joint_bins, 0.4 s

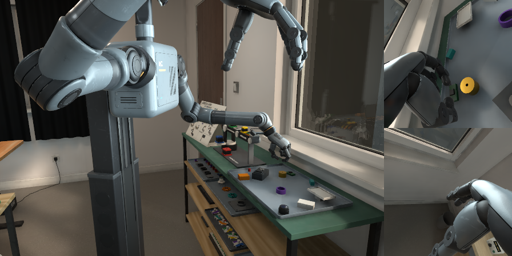R joints 0 81 40 103 -102 95 -165, 456 -441 523, 0 0 -100, 98 -18 0, 96, tips 17 -13 122, 29 106 123, 6 107 125, -18 107 121. L joints 1 39 -7 94 47 -52 -28, 552 386 74, 9 12 -99, -86 50 -2, 9, tips 17 -28 108, 26 -65 109, 6 -44 75, -13 -40 67. Torso joints 806. Base. Camera 465 -928 515, -25 94 -21, 97 26 -2

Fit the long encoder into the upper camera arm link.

128 128 129 129 128 128 128 255 128 128 128 128 128 128 128 128 128 128 128 128 158 127 116 85 155 135 88 25 128 128 128 128 128 128 128 128 128 128 128 128 128 128 128 128
